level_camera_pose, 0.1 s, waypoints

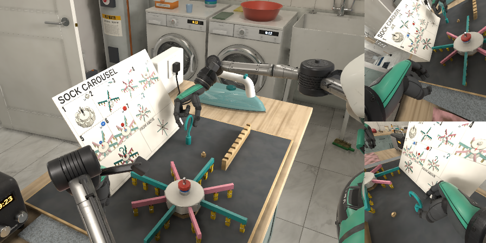R 17 574 936, 4 82 -57, -100 1 -7, 20, tips 15 22 124, 15 71 125, 6 44 74, -10 40 66, -21 39 60. L -169 516 500, 0 100 0, 18 0 -98, 24, tips 15 -27 124, 23 -67 125, 6 -66 126, -10 -40 66, -22 -39 60. Base. Camera 648, 0 52 86, 100 0 0
R504643484504582443400501493020t500500500i500500500m500500500r500500500l500500500 L458629375500600500518500402024t500500500i500500500m500500500r500500500l500500500 B500500500

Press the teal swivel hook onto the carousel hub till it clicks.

R504646484504582444400501493020t500499500m499500500l500500499 L458629375500600501518501402024
